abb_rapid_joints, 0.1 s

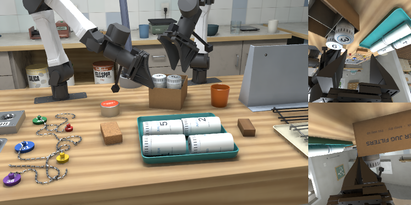R joints 53 -13 148 -18 85 -3, 276 8 84, 47 76 -45, -86 52 -1, 2. L joints 33 -4 103 53 71 -45, 332 91 157, 19 -51 -84, 98 15 13, 66. Camera 1230 -277 426, -89 27 -38, 30 95 -1
T_ROB_R: MoveAbsJ [53.1,-12.9,147.7,-18.2,85.1,-3.1], vmax, fine, tool0;
T_ROB_R: g_MoveTo 2.0;
T_ROB_L: MoveAbsJ [33.3,-3.6,102.8,52.9,71.3,-45.4], vmax, fine, tool0;
T_ROB_L: g_MoveTo 66.5;

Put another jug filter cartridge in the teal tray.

T_ROB_R: g_MoveTo 0.0;
T_ROB_L: MoveAbsJ [32.1,-11.6,113.7,47.9,66.2,-41.1], vmax, fine, tool0;
